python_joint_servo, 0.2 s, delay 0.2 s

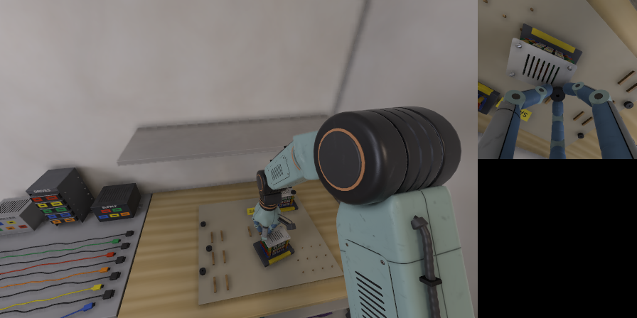R joints -4 25 112 -1 38 -94, 454 31 120, 1 0 -100, -15 99 0, 20, tips 0 -17 148, 17 9 148, -16 10 148. Torso joints 313. Base. Camera 56 195 734, 81 -14 -56, -17 -99 0
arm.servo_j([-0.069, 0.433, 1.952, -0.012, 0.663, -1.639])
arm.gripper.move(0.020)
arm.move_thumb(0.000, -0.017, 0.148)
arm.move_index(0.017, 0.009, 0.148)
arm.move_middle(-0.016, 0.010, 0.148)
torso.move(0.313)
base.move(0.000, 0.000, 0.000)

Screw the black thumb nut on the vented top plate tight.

arm.servo_j([-0.067, 0.438, 1.944, -0.012, 0.673, -0.685])
arm.gripper.move(0.004)
arm.move_thumb(0.000, -0.012, 0.144)
arm.move_index(0.007, 0.004, 0.143)
arm.move_middle(-0.009, 0.005, 0.144)
